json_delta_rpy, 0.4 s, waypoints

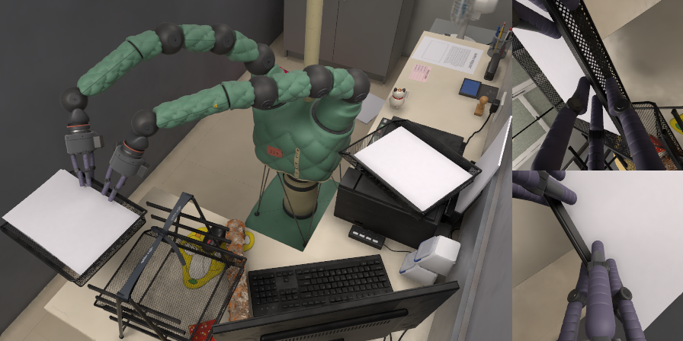R 753 -382 969, 51 37 -77, 84 -5 54, 21. L 758 -288 970, 61 -26 -75, -77 4 -64, 21. Camera 1233 501 1948, -57 -35 -75, -48 88 -4

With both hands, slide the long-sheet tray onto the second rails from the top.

{"right": {"position": {"x": 18.4, "y": 23.8, "z": -1.1}, "rotation": {"roll": 1.7, "pitch": 0.8, "yaw": 2.7}, "grip": 0.00}, "left": {"position": {"x": 12.8, "y": 25.4, "z": 4.0}, "rotation": {"roll": 2.5, "pitch": -0.3, "yaw": 2.7}, "grip": 0.00}}
